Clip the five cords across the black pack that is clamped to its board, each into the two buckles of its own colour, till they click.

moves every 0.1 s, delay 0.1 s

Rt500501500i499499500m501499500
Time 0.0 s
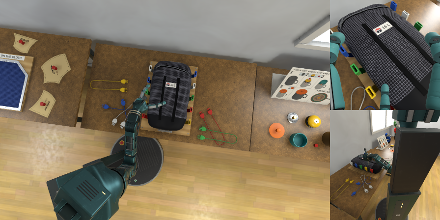C584 R474822305562558552540534415148t500416653i573542653m427542653e439818198

Rt500508501i491495501m509495501
Rt500527506i474485506m526485506
Rt500544506i473485505m527485505
Rt500545503i476486502m524486502
Rt500548493i484491499m516491499
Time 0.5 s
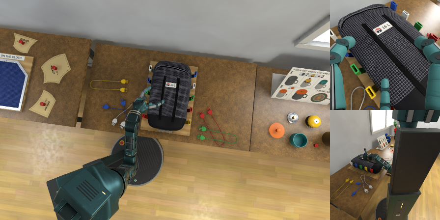C584 R474822305562558552540534415094t500449659i550529658m450529658e439818198

Rt500548481i489494497m511494497
Rt500545473i491495496m509495496
Rt500538463i493496496m507496496
Rt500529467
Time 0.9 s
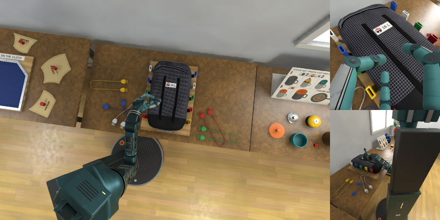C584 R474822305562558552540534415041t500507638i535520654m465520654e439818198

hold
Rt500507487
hold
Rt500500496
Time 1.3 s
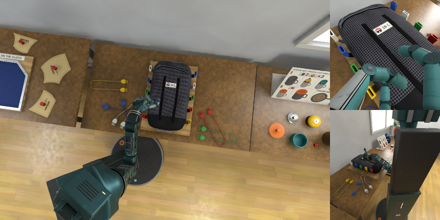C584 R474822305562558552540534415052t500529609i532518652m468518652e439818198

Rt500500497 B500500502
B500500508
B500500516
B500500525
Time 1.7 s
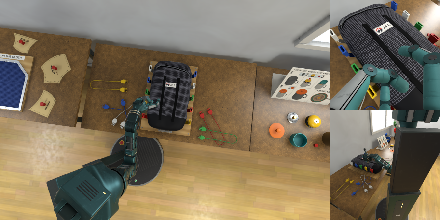C584 R473822305561558553541534415052t500529605i532518652m468518652e439818198

Rt500500501 B501500532
R499500500 B501500539
B501500546
Rt500500501 B500500553
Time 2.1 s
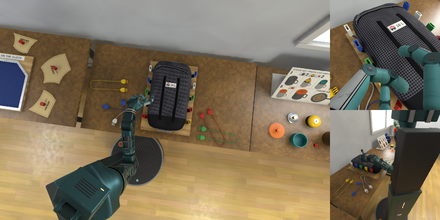C584 R461822310556558559549534420052t500529606i532518652m468518652e438818200

R499500500 B501500558
B501500563
B501500568
R500500501 B501500573
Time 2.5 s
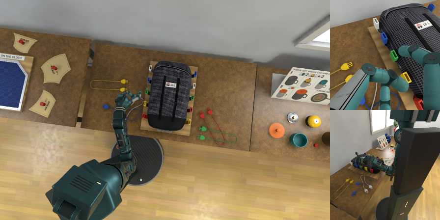C584 R438822316544558568563534430052t500530606i532518652m468518652e436818204

B501500576
B501500579
B501500581
B501500582
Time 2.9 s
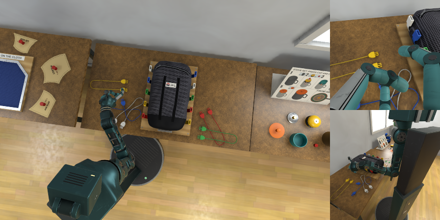C584 R409822317527558577578534447052t500530606i532518652m468518652e433818208

B501500582
B501500583
B501500582
B501500580
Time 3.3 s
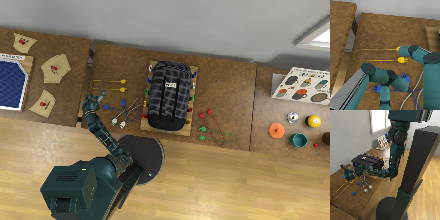C584 R378822310507558581588534468052t500529606i532518652m468518652e429818210

B501500577
B501500573
B501500570
B501500565
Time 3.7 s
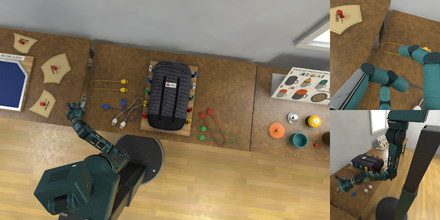C584 R352822297488558580593534489052t500530606i532518652m468518652e424818212

B501500559
B501500554
B501500547
B501500540
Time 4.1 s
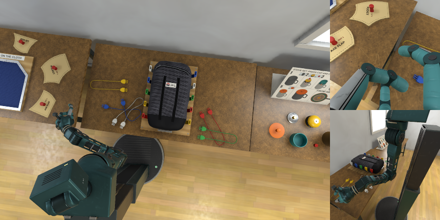C584 R334822284474558577594534506052t500530606i532518652m468518652e421818213

R501500500 B500500533
B500500526
B500500518
R501499501 B500500510
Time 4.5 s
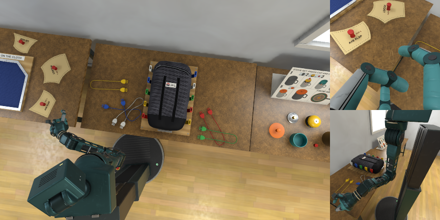C584 R326822275467558574593534515052t500529606i532518652m468518652e419818213

hold
hold
R506502510498503496500 B500500500
R514503521496506492500
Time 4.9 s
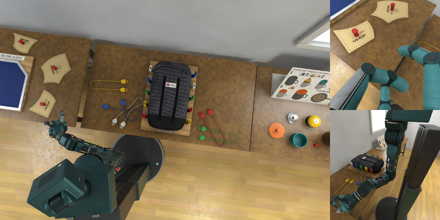C584 R326822275467559574593533515052t500530606i532518652m468518652e418818213

R521505531494509488500
R527506538493510485500
R532507544491511482500
R536506547489511481500
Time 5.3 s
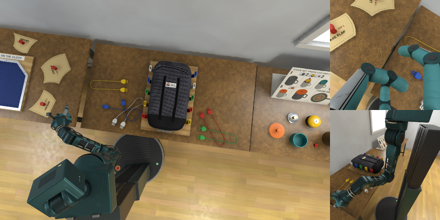C584 R337825289489570571599515500052t500529607i532518652m468518652e409817219

R539505547487510481500
R540504545487509481500
R542503544486508481500
R543501543485507482500
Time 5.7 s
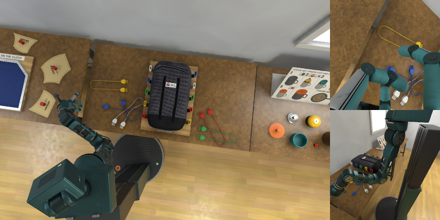C584 R355827309520581556598485486052t500530606i532518652m468518652e398812236

R545500542484506483500
R546499541484506485500
R548497539484505486500
R549496537483503487500
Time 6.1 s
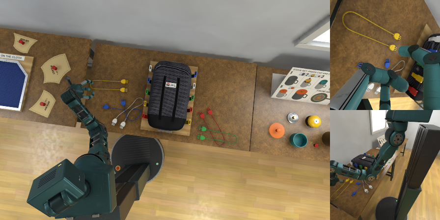C584 R375827327545583533590458484052t500529606i532518652m468518652e395801258

R549495534483502488500
R549494531484502490500
R545494526487501492500
R539494521489500494500
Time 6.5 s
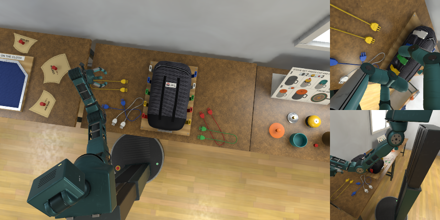C584 R397825341559580511581441494052t500530606i532518652m468518652e398786276

R531494515491499496500
R523495510494499497500
R512498505
hold
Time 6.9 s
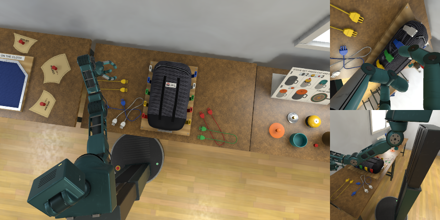C584 R410823347564577502577436502052t500530606i532518652m468518652e402777283

R499500500500500500500
hold
hold
R500501500
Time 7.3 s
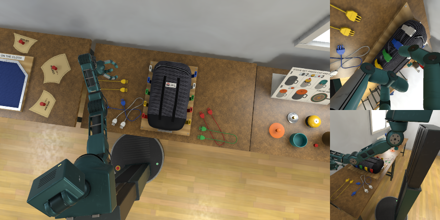C584 R410823347564577502577436502052t500529606i532518652m468518652e402777283

R500504499e500504499
R500509499e500509500
R500514500e500515500
R500519500e500519500
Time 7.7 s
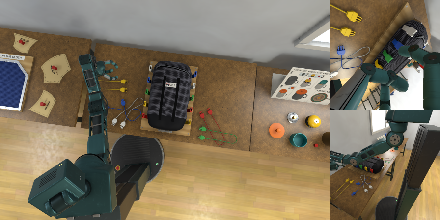C584 R410826347564577502577436502052t500530606i532518652m468518652e402781283

R500524500e500521500
R500525500e500521500
R500522500e500520500
R500519500e500519500
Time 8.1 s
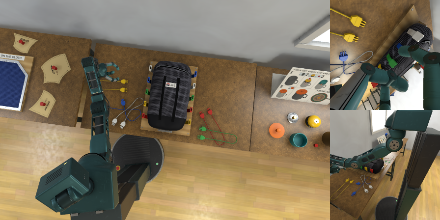C584 R410836347564577502577436502052t500529607i532518652m468518652e402790283

R500518500e500519500
R500519500e500520500
R500520500e500520500
R500519500e500520500
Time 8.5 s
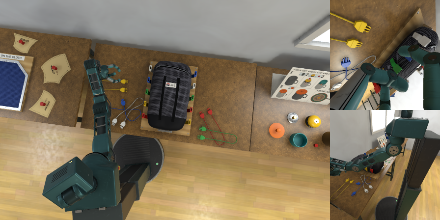C584 R410844347564577502577436502052t500530606i532518652m468518652e402798283

R500519500e500520500
R500519500e500520500
R500520500e500520500
R500520500e500520500
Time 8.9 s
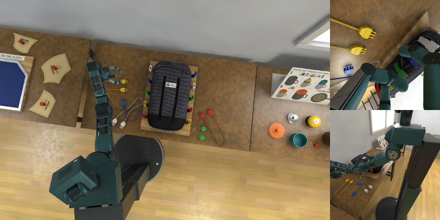C584 R410854347564577502577436502052t500529606i532518652m468518652e402807283

R500520500e500520500
R500519500e500520500
R500518500e500520500
R500514500e500519501
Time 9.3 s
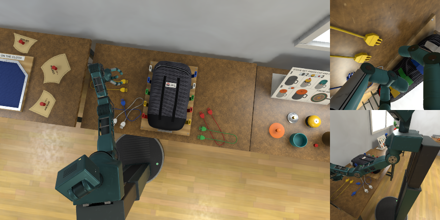C584 R410862347564577502577436502052t500530606i532518652m468518652e402816283

R500508500e500512501
hold
hold
hold
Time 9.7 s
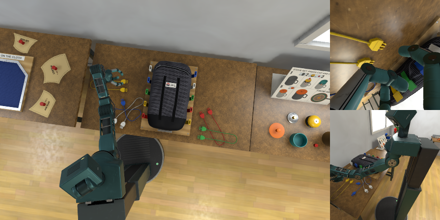C584 R410865347564577502577436502052t500530606i532518652m468518652e402819283

hold
hold
R500511500500504500500
R501522499500508500500
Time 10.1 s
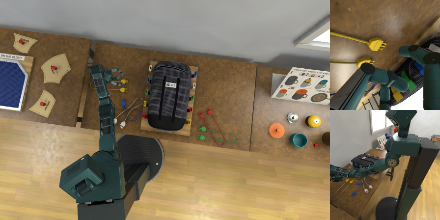C584 R410866347564577500577436500052t500529606i532518652m468518652e402819284

R501525499
R500523500
R500519500
R500513500
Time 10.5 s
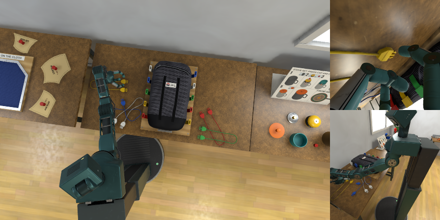C584 R410877347564577497577436497052t500530606i532518652m468518652e402818284

R500508501
R500504501
R500502500
hold
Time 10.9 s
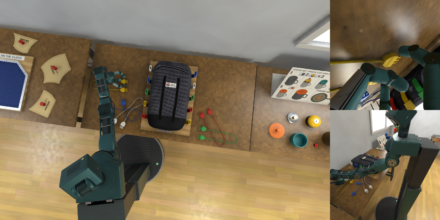C584 R410879347564577497577436497052t500529607i532518652m468518652e402818284

hold
hold
Ri485491501m515491501
hold
Ri484491500m516491500
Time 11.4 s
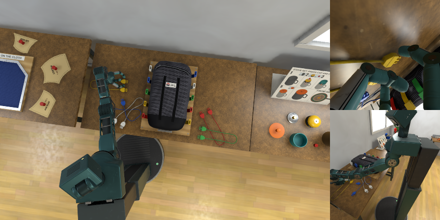C584 R410879347564577497577436497044t500530606i526515653m474515653e402818284

Ri489494498m511494498
Ri482490495m518490495
Ri480488493m520488493
hold
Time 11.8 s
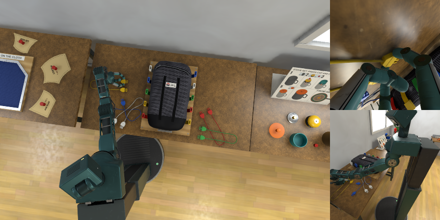C584 R410878347564577497577436497036t500530606i521512656m479512656e402818284

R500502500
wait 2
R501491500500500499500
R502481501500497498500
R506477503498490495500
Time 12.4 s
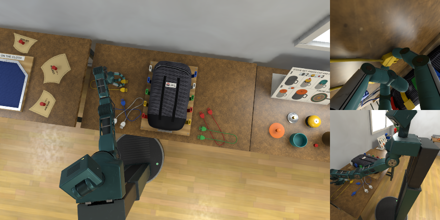C584 R410876347565576498576435497036t500529606i521512656m479512656e402819284

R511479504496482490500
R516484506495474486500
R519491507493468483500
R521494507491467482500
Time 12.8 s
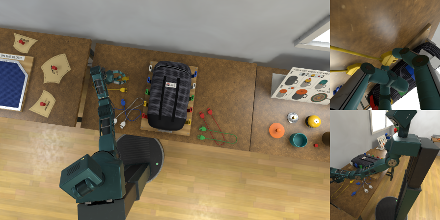C584 R416867350574565516561424523033t500530606i519511656m481511656e401823281

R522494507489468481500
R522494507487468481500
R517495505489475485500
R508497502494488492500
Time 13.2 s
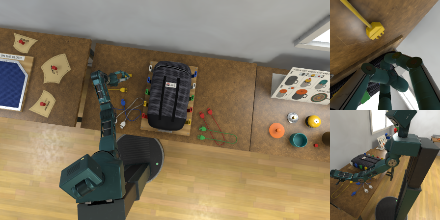C584 R425864354575550543520420557013t500529607i506504650m494504650e403830275

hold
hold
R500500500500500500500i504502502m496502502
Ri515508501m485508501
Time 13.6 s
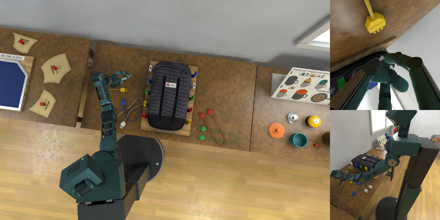C584 R427864354575548546513421560013t500530606i507504651m494504650e403830275

hold
Ri515509500m485509500
Ri516509501m484509501
hold
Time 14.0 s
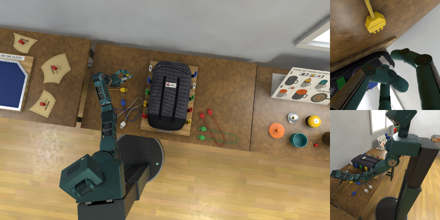C584 R427864354575548546513421560036t500530606i521512651m479512651e403831275

hold
hold
hold
hold
